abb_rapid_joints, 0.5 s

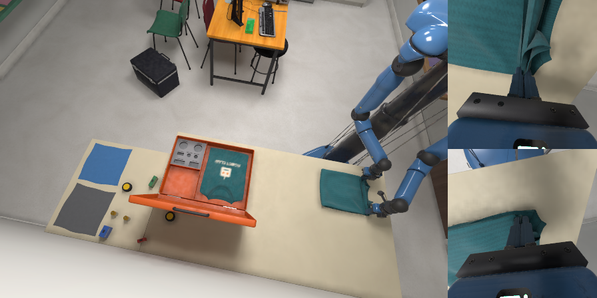R joints -54 -2 86 7 -80 28, 262 83 45, -6 12 -99, -42 90 14, 4. L joints -3 5 78 4 -81 27, 463 184 44, 3 -7 -100, -43 90 -7, 6. Torso joints 839. Base. Camera 1211 -474 1377, -38 -21 -90, -58 81 5
T_ROB_R: MoveAbsJ [-54.4,-2.3,85.7,6.8,-79.6,28.1], vmax, fine, tool0;
T_ROB_R: g_MoveTo 4.2;
T_ROB_L: MoveAbsJ [-2.6,4.6,77.9,3.7,-80.6,27.5], vmax, fine, tool0;
T_ROB_L: g_MoveTo 6.1;
Set_torso [838.8];
Set_base [0.0,0.0,0.0];

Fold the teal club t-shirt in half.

T_ROB_R: MoveAbsJ [-54.3,-2.2,85.6,6.8,-79.6,28.1], vmax, fine, tool0;
T_ROB_R: g_MoveTo 22.2;
T_ROB_L: MoveAbsJ [-2.6,4.7,77.8,3.7,-80.5,27.5], vmax, fine, tool0;
T_ROB_L: g_MoveTo 24.1;
